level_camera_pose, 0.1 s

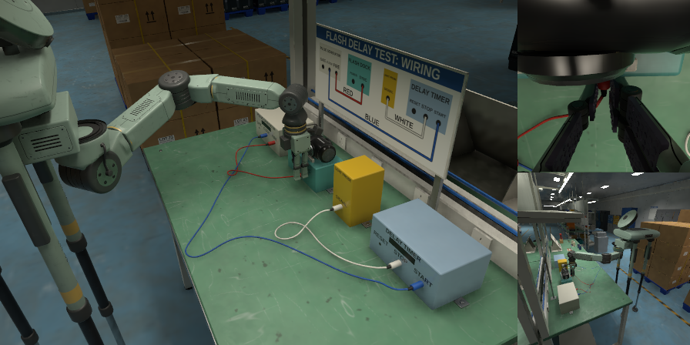R 80 663 1045, 5 100 2, 37 0 -93, 12. Base. Camera 720, -4 53 85, 100 7 0
R520666511505600502537500407012 B500500500

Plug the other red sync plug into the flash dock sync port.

R520666511505600502537500407027
